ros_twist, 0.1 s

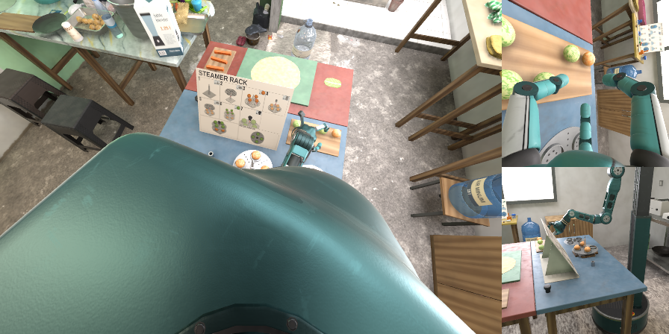R 583 32 107, 72 -41 -56, -16 -88 44, 61, tips 0 -39 153, 34 20 152, -33 19 152. Base. Head 37 70. Camera 73 33 793, 28 21 -94, 61 -80 0

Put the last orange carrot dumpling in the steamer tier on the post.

twist: {linear: {x: 0.216, y: -0.083, z: -0.044}, angular: {x: 0.08, y: -0.07, z: -0.72}}
gripper: {position: 0.060}
thumb: {thumb_x: 0.000, thumb_y: 0.000, thumb_z: 0.000}
index: {index_x: 0.000, index_y: 0.000, index_z: 0.000}
middle: {middle_x: 0.000, middle_y: 0.000, middle_z: 0.000}
cmd_vel: {linear: {x: 0.000, y: 0.000}, angular: {z: 0.00}}
head: {pan: 0.00, tilt: 0.00}
